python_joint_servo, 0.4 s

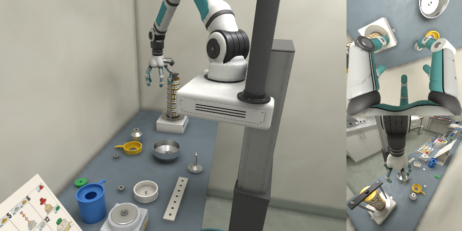R joints 38 37 100 -1 43 -62, 495 -341 363, 0 -1 -100, 91 41 0, 103, tips 0 -64 147, 55 -18 147, 35 48 147, -33 45 147, -56 -18 147. Torso joints 918. Base. Camera -96 858 749, 35 -84 -41, -92 -39 1
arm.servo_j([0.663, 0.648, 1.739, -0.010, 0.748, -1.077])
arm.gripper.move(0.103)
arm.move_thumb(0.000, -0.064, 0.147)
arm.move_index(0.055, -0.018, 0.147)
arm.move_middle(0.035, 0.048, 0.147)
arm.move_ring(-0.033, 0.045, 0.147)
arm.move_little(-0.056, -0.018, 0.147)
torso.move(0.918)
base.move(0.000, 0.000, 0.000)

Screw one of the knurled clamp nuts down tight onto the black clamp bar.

arm.servo_j([0.525, 0.614, 1.946, -0.007, 0.579, -1.073])
arm.gripper.move(0.073)
arm.move_thumb(0.000, -0.051, 0.147)
arm.move_index(0.037, -0.012, 0.147)
arm.move_middle(0.024, 0.033, 0.147)
arm.move_ring(-0.022, 0.030, 0.147)
arm.move_little(-0.039, -0.012, 0.147)
